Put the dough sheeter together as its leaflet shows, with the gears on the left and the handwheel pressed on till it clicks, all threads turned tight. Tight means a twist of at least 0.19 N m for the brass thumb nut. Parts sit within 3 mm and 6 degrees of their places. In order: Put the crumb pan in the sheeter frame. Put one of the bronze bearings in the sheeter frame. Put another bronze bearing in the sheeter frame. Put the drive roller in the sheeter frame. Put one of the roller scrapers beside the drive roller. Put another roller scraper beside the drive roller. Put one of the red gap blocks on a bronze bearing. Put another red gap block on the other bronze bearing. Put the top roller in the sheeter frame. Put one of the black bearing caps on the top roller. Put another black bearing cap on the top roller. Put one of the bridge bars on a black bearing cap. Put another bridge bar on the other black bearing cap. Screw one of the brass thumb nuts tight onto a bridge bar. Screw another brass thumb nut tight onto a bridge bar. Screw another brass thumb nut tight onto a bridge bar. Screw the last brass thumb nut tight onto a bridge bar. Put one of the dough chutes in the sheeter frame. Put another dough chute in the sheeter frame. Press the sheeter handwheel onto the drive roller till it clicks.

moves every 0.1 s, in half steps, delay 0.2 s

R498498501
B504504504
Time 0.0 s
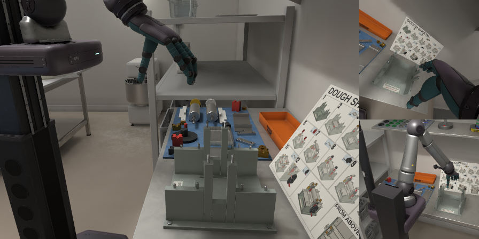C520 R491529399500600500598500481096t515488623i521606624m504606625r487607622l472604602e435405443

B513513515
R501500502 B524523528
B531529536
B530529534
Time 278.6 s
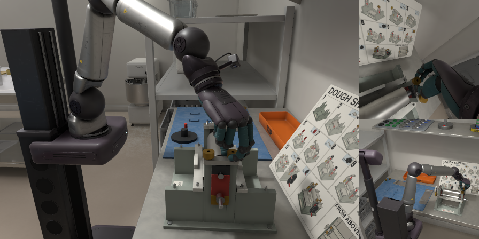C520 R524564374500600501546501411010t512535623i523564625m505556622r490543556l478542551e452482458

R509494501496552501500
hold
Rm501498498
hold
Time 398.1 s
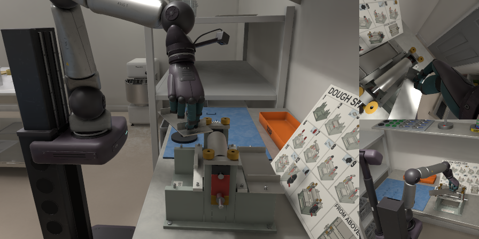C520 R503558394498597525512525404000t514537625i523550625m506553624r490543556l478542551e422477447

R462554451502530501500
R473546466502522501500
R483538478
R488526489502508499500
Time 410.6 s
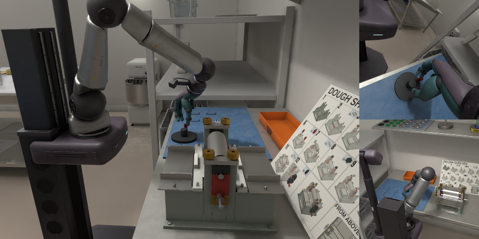C520 R501589492500600500450500587040t515519624i524574626m506574625r490540566l479539560e454490432

R498500501
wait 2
R500510500
R501522502
R501534502
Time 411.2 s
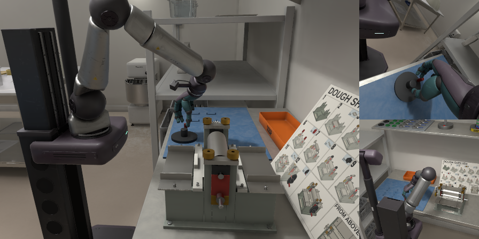C520 R501590493500600500449500586040t515519624i524574626m506574625r490540566l479539560e456491432

R501540502
R498542501
R498540499
R498534499
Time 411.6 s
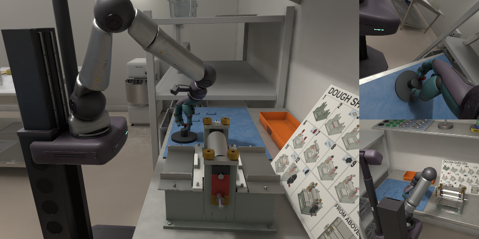C520 R502595493500600500449500586040t515519624i524574626m506574625r490540566l479539560e459494431

R498526499
hold
hold
hold
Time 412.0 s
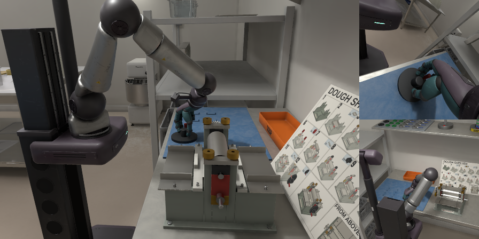C520 R502601493500600500449500586040t515519624i524574626m506574625r490540566l479539560e463497429

Rt500506500i500494500m500494500
Rt500512500i500488500m500488500
Rt500512500i500487500m500488500
Rt500511500i500494500m500494500
Rt500502499m500499499
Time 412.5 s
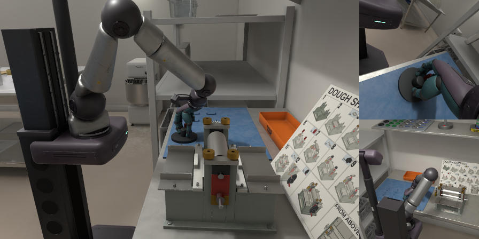C520 R502602493500600500449500586025t515525625i524566626m506566626r490540566l479539560e463497429

Rt501512496i499494498m500494497r500500499l500500499
R498502501t502522492i498488496m499489495r500500497l501500497
Rt503529489i497485494m499486494
Rr500500497l501501497
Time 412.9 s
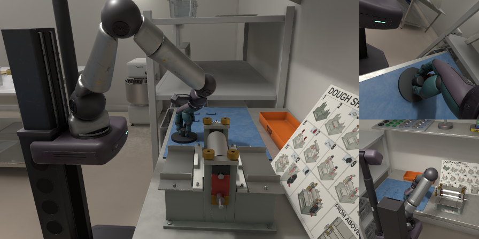C520 R502602493500600500449500586021t515528624i524563626m506563625r490540565l479539559e463497429

Ri498485495r500500497l501500497
R498496501r500500497l500500498
R498488501r500500497l500500498
R498478501
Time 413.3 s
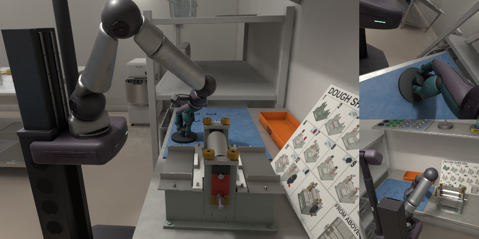C520 R502602493500600500449500586019t515529624i524563625m506563625r490540561l479539555e463497429

R498468499r500501497l500501498
R498464499
R498472499
Rr499501499l500501499
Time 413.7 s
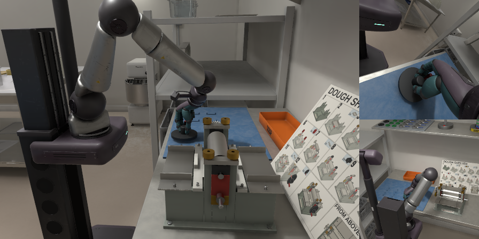C520 R502598493500600500449500586019t515529624i524563625m506563625r491541558l479540553e461495430

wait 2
Rr500501499l500501499
hold
B500496500
B500485500
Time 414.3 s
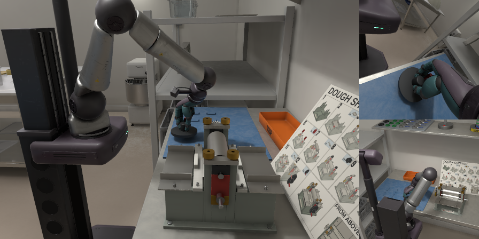C520 R502596493500600500449500586019t515529624i524563625m506563625r490542556l478542551e459494430

B500469500
B500454500
B500445500
B500443500
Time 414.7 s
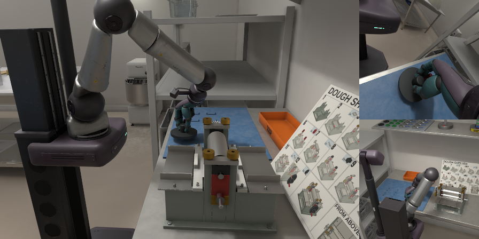C520 R501596485500600500449500586019t515529624i524563625m506563625r490542556l478542551e458494419

B500447500
B500457500
B500471500
B500487500
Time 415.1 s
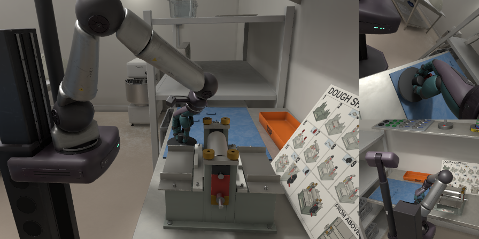C520 R499596461500600500449500586019t515529624i524563625m506563625r490542556l478542551e456494397

hold
hold
hold
hold
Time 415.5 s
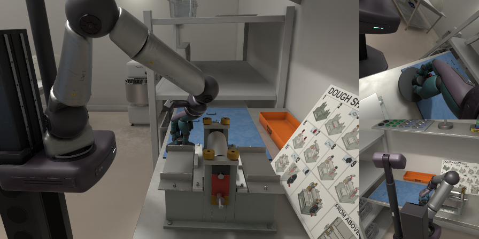C520 R498596456500600500449500586019t515529624i524563625m506563625r490542556l478542551e456494393

hold
hold
hold
R499484490496506501500
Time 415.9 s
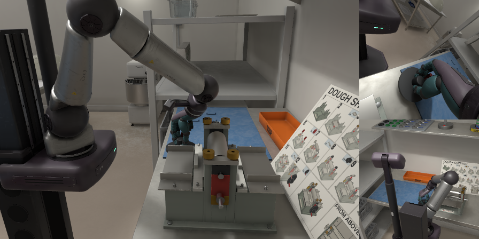C520 R499596456500600500449500586019t515529624i524563625m506563625r490542556l478542551e456494394

R500466479492512502500
R503440470489522504500
R506420465484530503500
R508404458481538506500
R509392455479542506500
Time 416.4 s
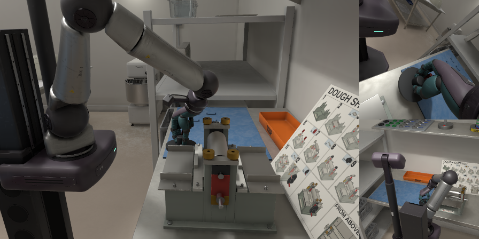C520 R499590453498600496456503590019t515529624i524563625m506563625r490542556l478542551e449489397

R511388453480544508500i497484494r500501500
R512386450480544510500
R511386448481544512500
R511388448481546514500
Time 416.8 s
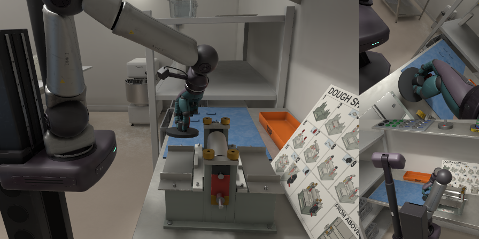C520 R501572445493599485478513597019t515529624i524563625m506563625r490543556l478542551e436481407

R511404448482546516500
R512424450482546516500
R511448448482544518500
R511466448484544517500
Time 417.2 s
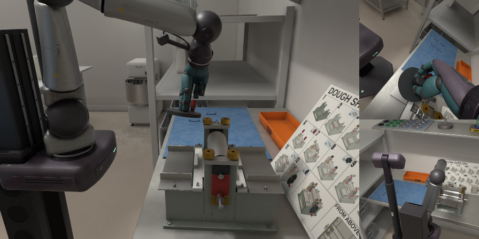C520 R502556437482596479500521598019t515529624i524563625m506563625r490543556l478542551e431478412

R511480446485544519500
R513488446487546521500
R513490446487546521500
R513492446489546520500
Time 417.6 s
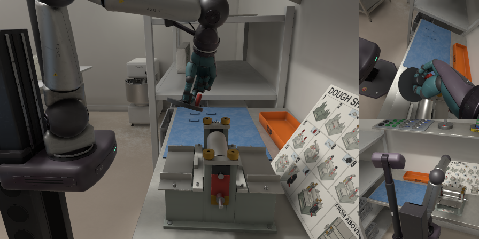C520 R504549428464591478524532591019t515529624i524563625m506563625r490543556l478542551e433479411

R513494446492544521500
R512496444492544521500
R512498444494544523500
R512498444494544523500
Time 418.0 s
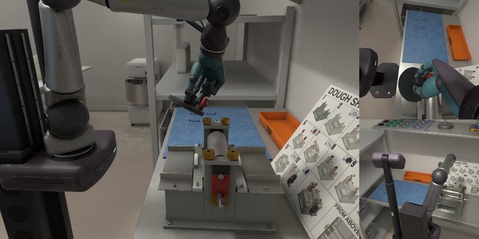C520 R506548419448584485543541580019t515529624i524563625m506563625r490543556l478542551e437481407

R510498445497544524500
R510498443499546523500
R510498443501546523500
R510498443503546522500
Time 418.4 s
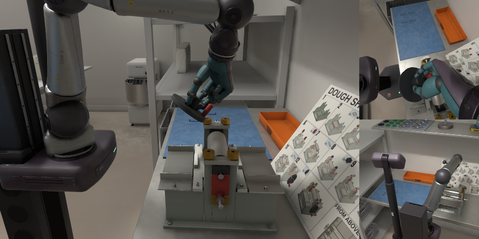C520 R507547411436577496554549568019t515529624i524563625m506563625r490543556l478542551e441483404

R510498443503544522500
R510498443505544524500
R508498443507544523500
R508498443507544523500
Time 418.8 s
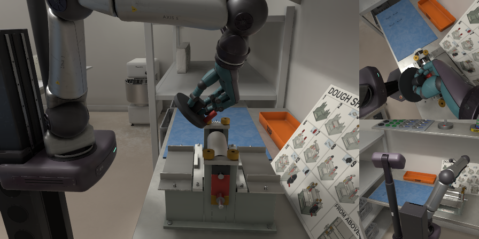C520 R509547402428568515564556553019t515529624i524563625m506563625r490543556l478542551e445486399

R507498441508544520500
R508498443510544520500
R505500442512546519500
R505500442514546519500
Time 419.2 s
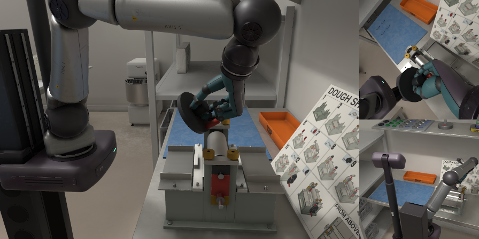C520 R511546392427556539568564536019t515529624i524563625m506563625r490543556l478542551e449491392

R505500442514546519500
R503498443516544518500
R504500444517544516500
R504500444517544516500
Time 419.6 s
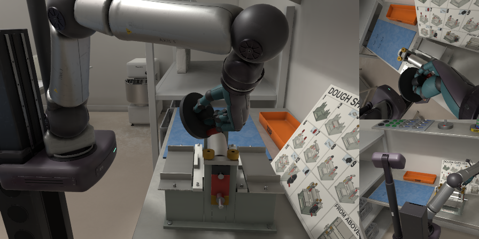C520 R512546383435544562569569523019t515529624i524563625m506563625r490543556l478542551e450496386

R502500445519546513500
R502500445519546513500
R502504445520546511500e479524460
R502510445522544510500
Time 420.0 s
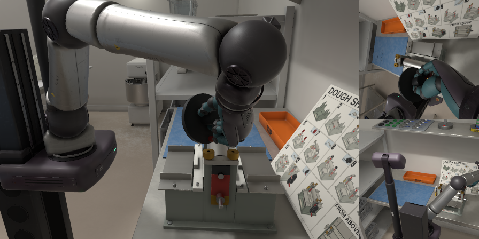C520 R514546375450532581567573513019t515529624i524563625m506563625r490543556l478542551e449500380

R500520446523544508500
R501534448523544506500
R500564452520544504500
R501592456520540504500
